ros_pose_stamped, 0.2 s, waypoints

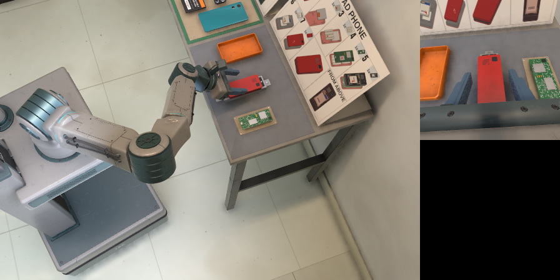R 617 -120 75, 78 -17 -60, -21 -98 0, 59. Base. Camera 158 -659 1397, 20 30 -93, 85 -52 1
pose: {position: {x: 0.6169, y: -0.1199, z: 0.0748}, orientation: {x: 0.888, y: -0.095, z: 0.446, w: 0.050}}
gripper: {position: 0.0590}
base: {forward: 0.0000, left: 0.0000, turn_left: 0.000}

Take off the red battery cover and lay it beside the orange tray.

pose: {position: {x: 0.6316, y: -0.1221, z: 0.0539}, orientation: {x: 0.888, y: -0.095, z: 0.446, w: 0.050}}
base: {forward: 0.0002, left: 0.0000, turn_left: 0.000}
